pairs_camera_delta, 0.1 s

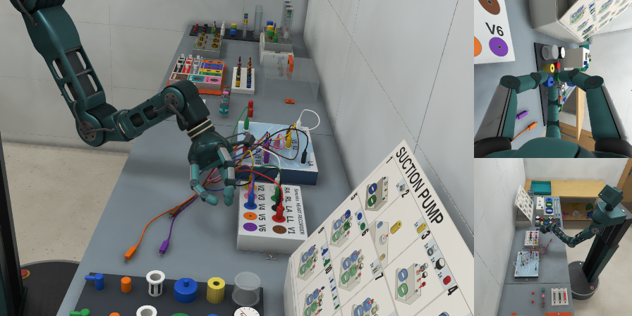R -29 78 1050, 26 80 -53, -49 -37 -79, 22, tips 0 -19 152, 17 10 152, -16 9 152. Base. Camera 705, 9 -87 -48

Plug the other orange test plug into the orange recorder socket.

position x=+0 y=+0 z=+0 rotation rx=-0.6 ry=-0.4 rz=-0.1 thumb thumb_x=+0 thumb_y=+0 thumb_z=-1 index index_x=-1 index_y=+0 index_z=+0 middle middle_x=+1 middle_y=+0 middle_z=+0 | base forward=+0 left=+0 turn_left=+0.0
